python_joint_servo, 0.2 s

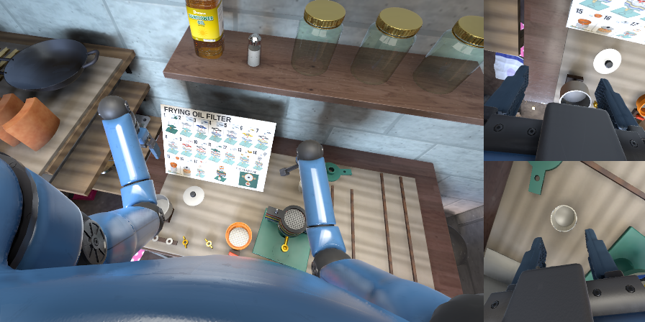R joints -14 10 89 -14 -93 65, 525 -164 937, 16 -21 -96, -80 -60 0, 56. L joints 31 16 99 0 -115 -31, 457 445 1030, 0 0 -100, 0 -100 0, 94. Torso joints 825. Base. Camera 95 13 1734, 48 10 -87, 19 -98 0
right.servo_j([-0.238, 0.180, 1.550, -0.248, -1.619, 1.137])
right.gripper.move(0.056)
left.servo_j([0.547, 0.287, 1.724, 0.000, -2.009, -0.547])
left.gripper.move(0.094)
torso.move(0.825)
base.move(0.000, 0.000, 0.000)

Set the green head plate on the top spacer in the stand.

right.servo_j([-0.150, 0.204, 1.463, -0.265, -1.465, 0.937])
